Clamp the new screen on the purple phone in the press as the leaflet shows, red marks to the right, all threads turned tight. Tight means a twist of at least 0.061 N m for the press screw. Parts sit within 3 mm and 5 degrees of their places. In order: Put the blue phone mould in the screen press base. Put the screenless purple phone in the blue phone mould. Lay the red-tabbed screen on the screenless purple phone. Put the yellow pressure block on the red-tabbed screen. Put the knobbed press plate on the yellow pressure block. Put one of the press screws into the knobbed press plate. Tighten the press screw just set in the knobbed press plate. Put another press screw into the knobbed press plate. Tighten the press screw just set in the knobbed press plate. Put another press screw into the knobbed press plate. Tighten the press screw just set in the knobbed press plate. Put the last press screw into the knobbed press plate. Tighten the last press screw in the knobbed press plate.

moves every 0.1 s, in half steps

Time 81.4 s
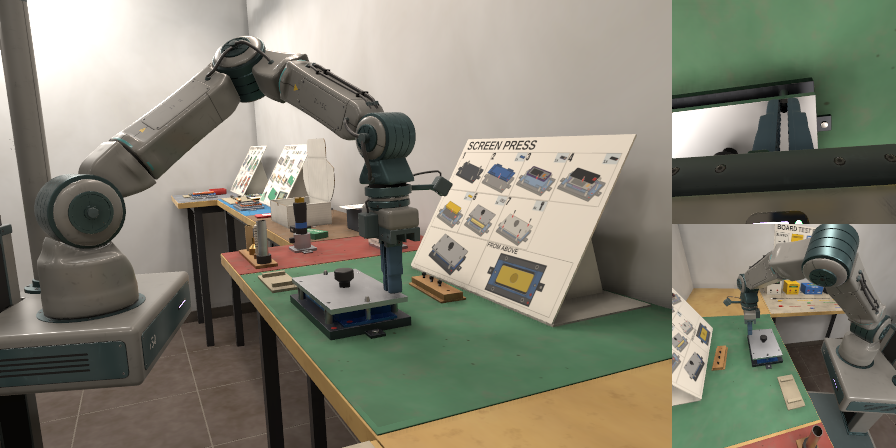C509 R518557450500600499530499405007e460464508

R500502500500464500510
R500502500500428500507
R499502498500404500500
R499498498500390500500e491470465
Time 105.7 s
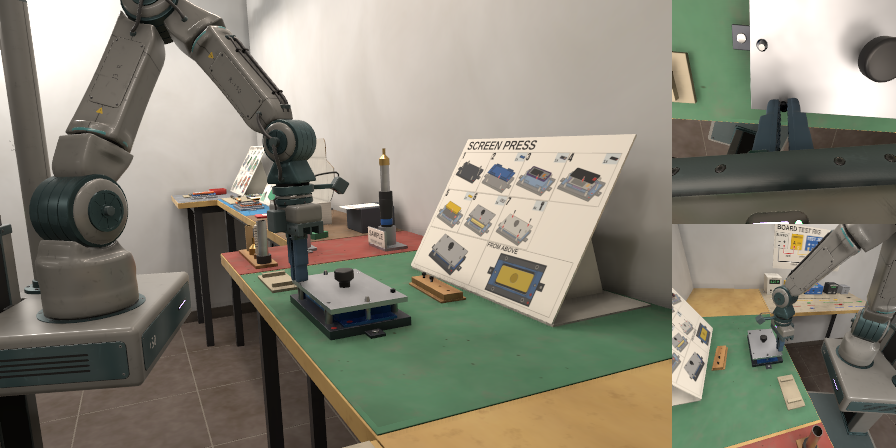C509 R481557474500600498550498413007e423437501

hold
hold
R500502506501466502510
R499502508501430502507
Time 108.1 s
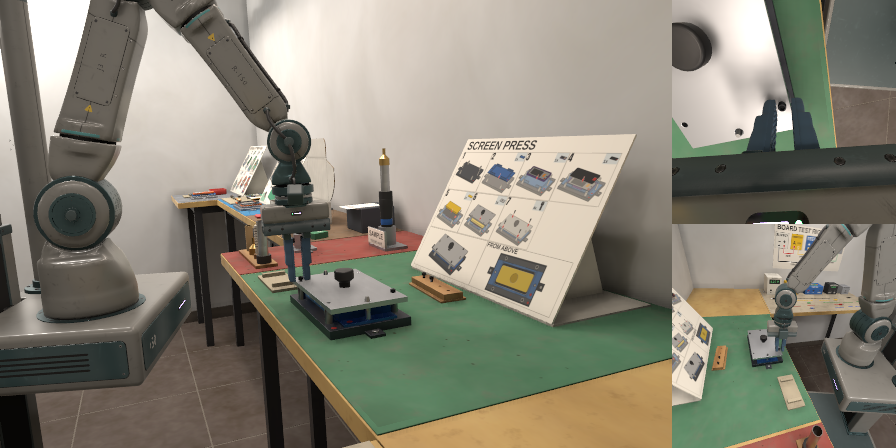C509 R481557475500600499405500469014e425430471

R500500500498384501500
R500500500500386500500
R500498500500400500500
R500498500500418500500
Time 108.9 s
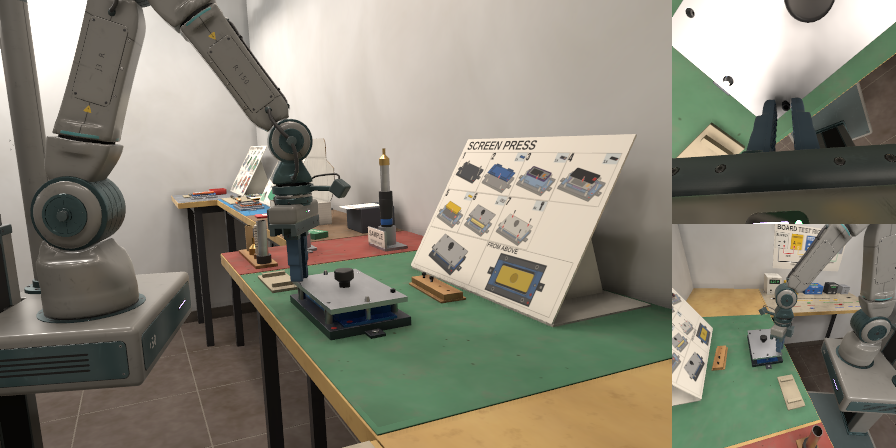C509 R481557475500600499469499405014e425430467

R500500500500506500486
R500500500500534500500
R501500502502568499500
R501500502502594499500e499500517
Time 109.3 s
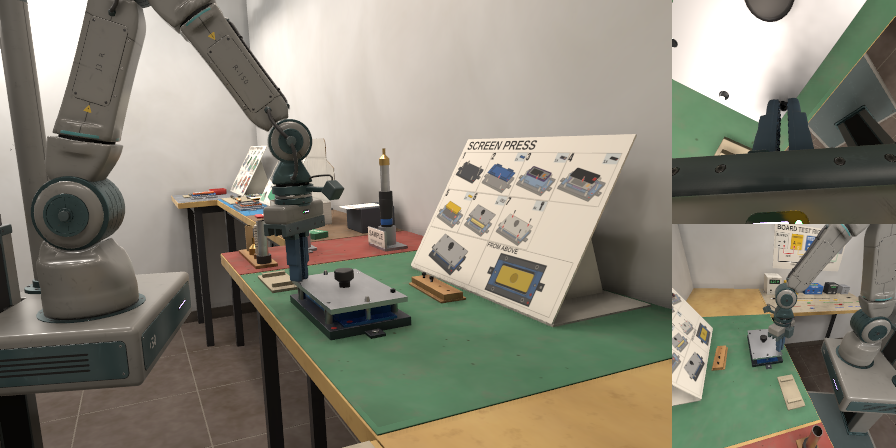C509 R481557474500600499438499421007e425430468

R501500502502610499500
R501500502500616500500
R500500500500616500500
R497500500500616500500
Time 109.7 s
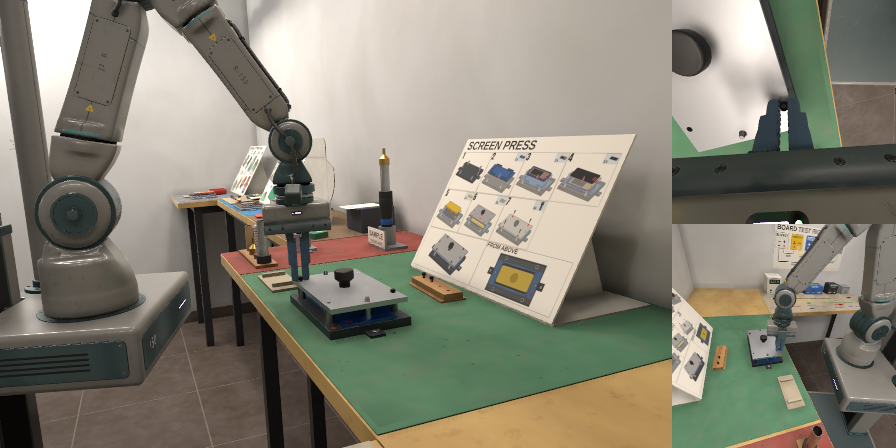C509 R481557475500600499400500496007e425430472

R497500500502616499500
R496500498503616500500
R494500500501616502500
R494500500500616503500
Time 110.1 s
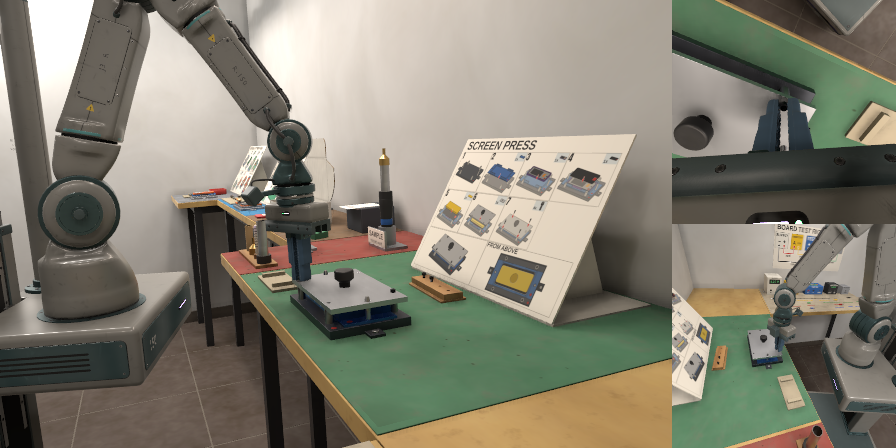C509 R482557474501600499433501574007e425430474

R493500501501616502500e498504523
R493500501501616502500
R491502502503616503500
R491502502503616503500
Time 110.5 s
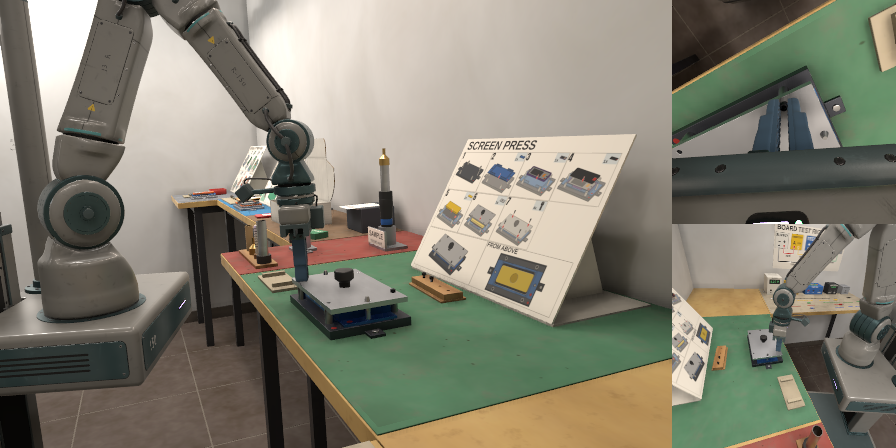C509 R482557474501600499504501600007e424431478

R490502504501616502500
R491502505501616502500
R491502508503616503500
R491502508504616502500e498506531
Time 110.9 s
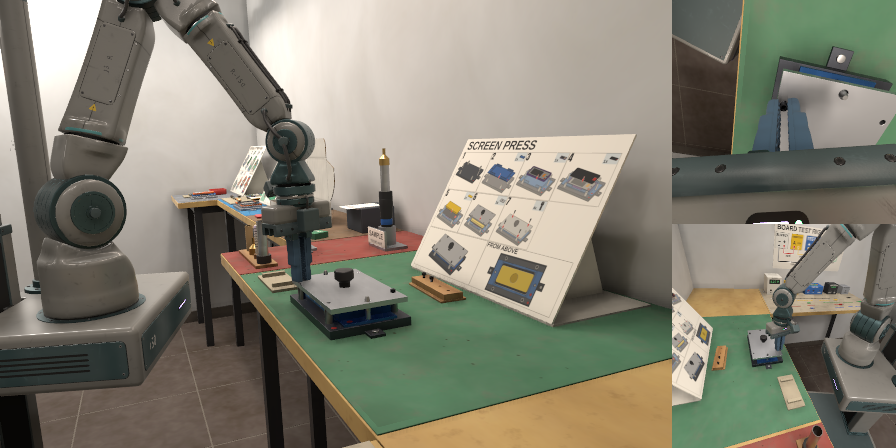C509 R481557473501600498586500552007e424432483

R492502509504616502500
R494502508503614500500
R495502510503614500500
R495502510503616500500
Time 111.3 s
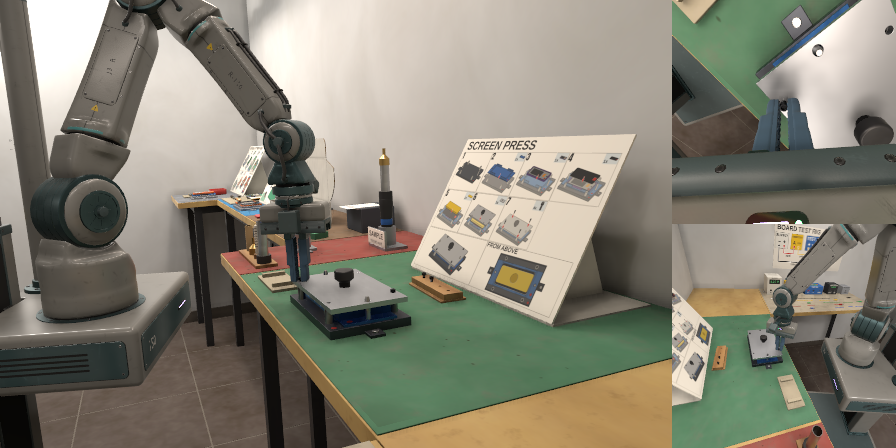C509 R481557473501600498595499468007e423433490

R497502508503614500500
R498502510503600500500e501518547
R498502507503582500500
R501502507503548500500
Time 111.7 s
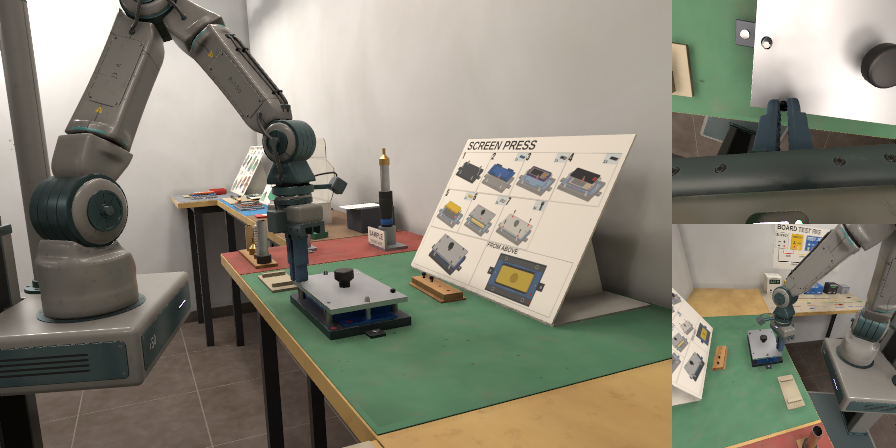C509 R481557474500600498552498415007e423436500

R501502507503516500500
hold
hold
R501500502500500500500
hold
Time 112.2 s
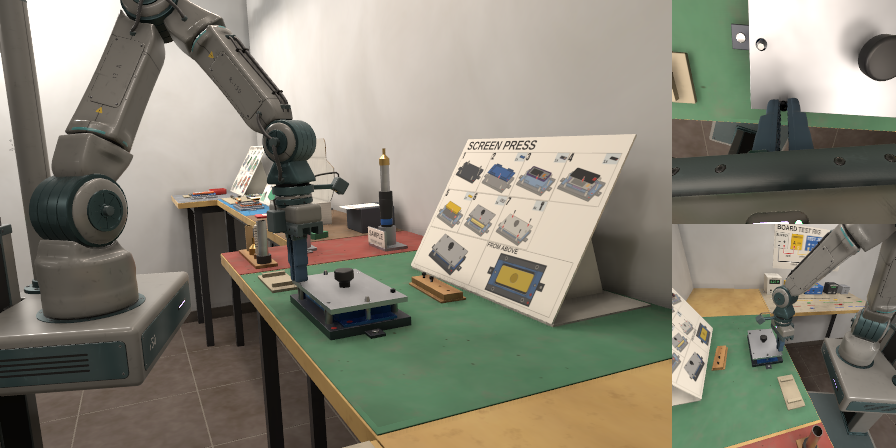C509 R481557474500600498549499413007e423437501

hold
hold
R500500500500500500500
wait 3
R500500503503462500510
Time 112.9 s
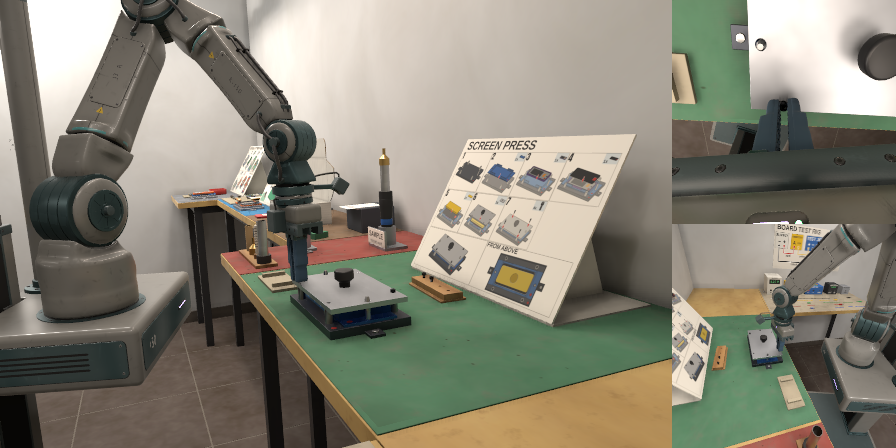C509 R481557474500600498549499413007e423437501

R500502506503426500507
R501502504500404500500
R501500502500392500500
R500498500500384500500
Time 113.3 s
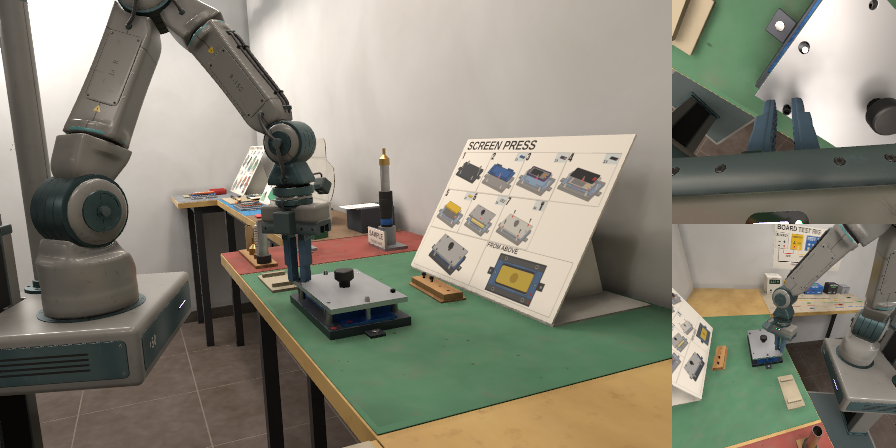C509 R481558475500600499588499453014e424434492

R499498498500384500500
R500500500500384500500
R500500500500384500500
R500500500500384500500
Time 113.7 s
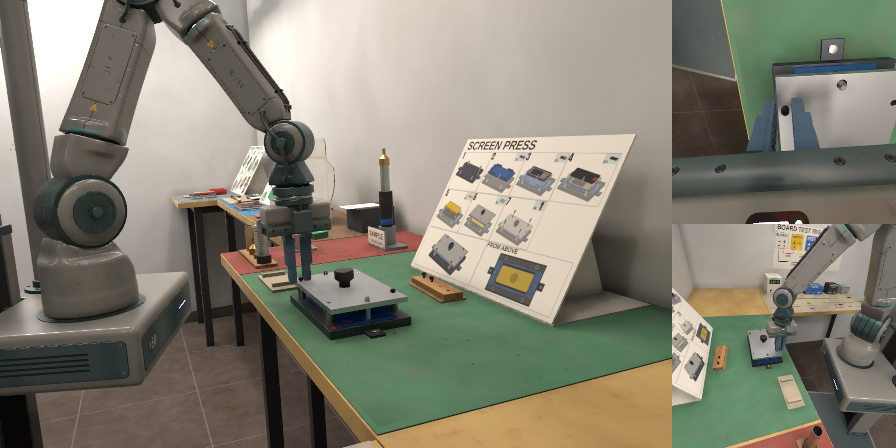C509 R481558474500600499593500538014e424432484

R500500500498384501500
R501500502498384501500
R500500500500386500500
R500498500500386500500
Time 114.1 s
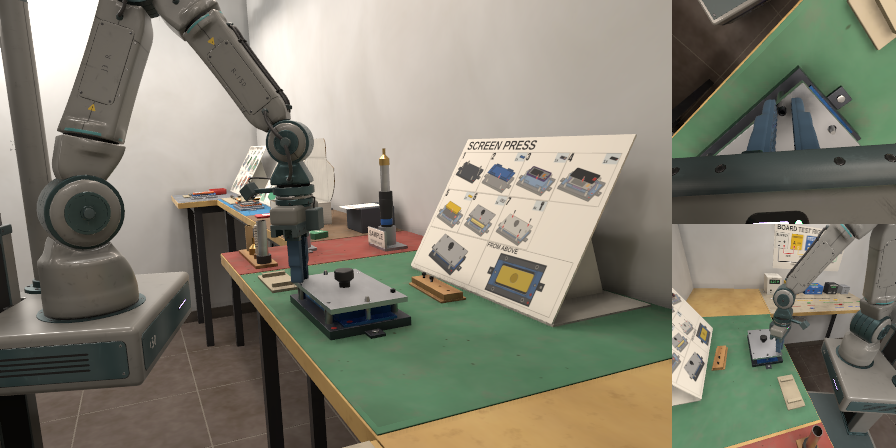C509 R481558474500600499520501598014e424431478

R500498500500384500500
R500500500500384500500
R500500500498384501500
R500500500498384501500
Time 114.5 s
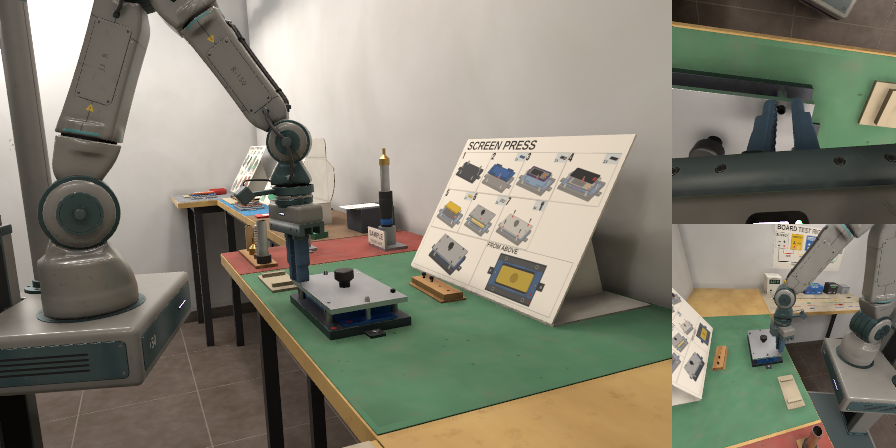C509 R481557474500600499437501578014e425430474

R500500500500384500500e501500492
R500500497500384500500
R502500499500384500500
R502500499500384500500
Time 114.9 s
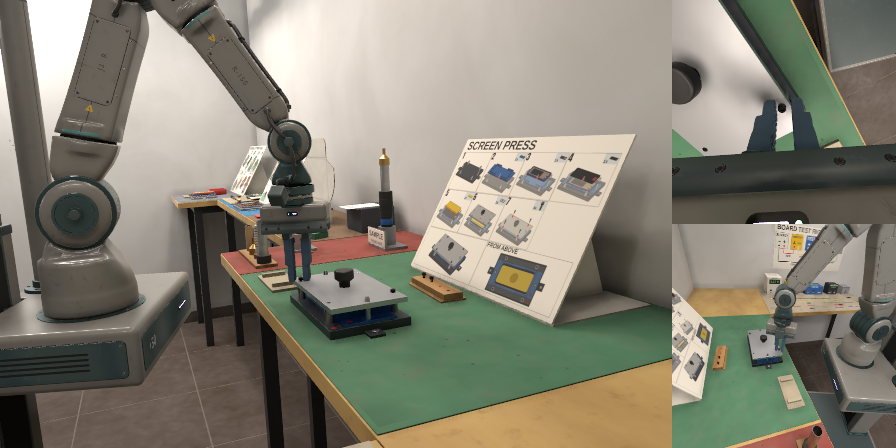C509 R481558474500600499400500501014e425430472

R500500500500384500500
R500500500500384500500
R500500500500388500500
R500500500500400500500
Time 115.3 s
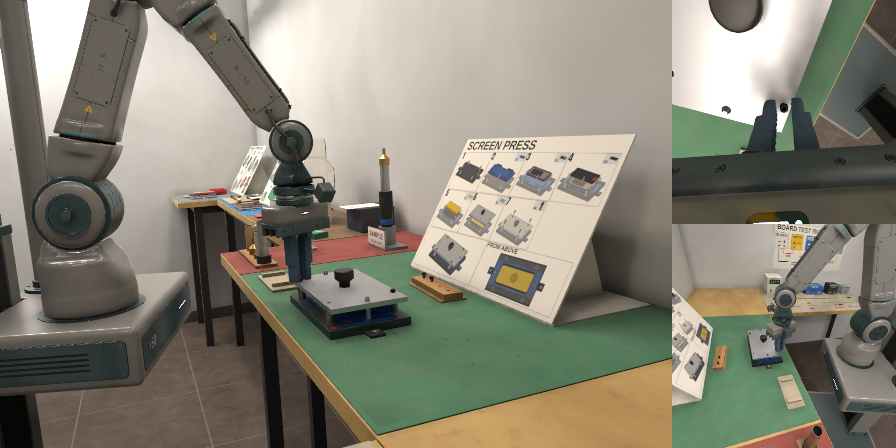C509 R481558474500600499434499425014e426430468

R500500500500418500500
R500500500500452500500
R500500500500482500500
hold
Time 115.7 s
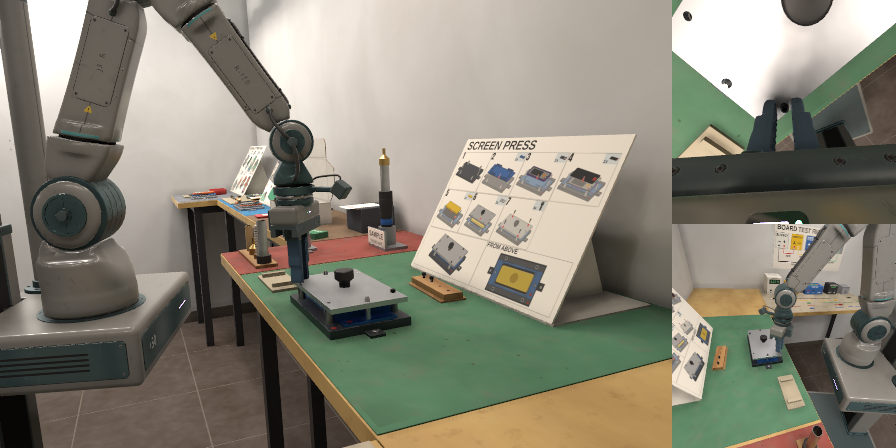C509 R481558474500600499469499405014e426430467

hold
R500500500500536500486
R500500500500572500500
R500500500500596500500
